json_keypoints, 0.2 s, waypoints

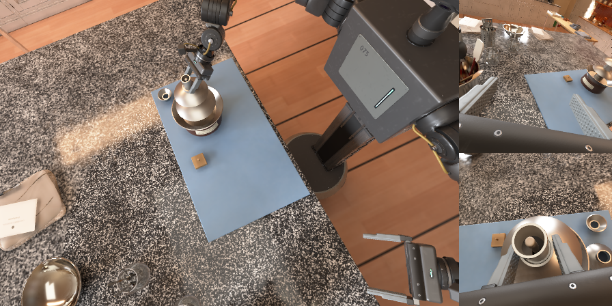R 636 -334 296, 66 8 -74, 13 -99 0, 49. L 421 432 405, 80 -47 -38, -48 -87 7, 110. Camera 655 245 1031, -6 -33 -94, -91 41 -8
{"right": {"points": [556.3, -344.4, 385.7, 631.4, -299.9, 296.3, 640.3, -368.8, 296.5]}, "left": {"points": [325.0, 488.3, 449.6, 389.8, 375.2, 409.2, 452.2, 488.8, 400.0]}}

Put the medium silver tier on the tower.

{"right": {"points": [555.6, -344.7, 367.6, 631.2, -305.1, 278.2, 638.8, -363.6, 278.3]}, "left": {"points": [325.0, 488.1, 449.8, 389.8, 375.1, 409.4, 452.1, 488.8, 400.3]}}
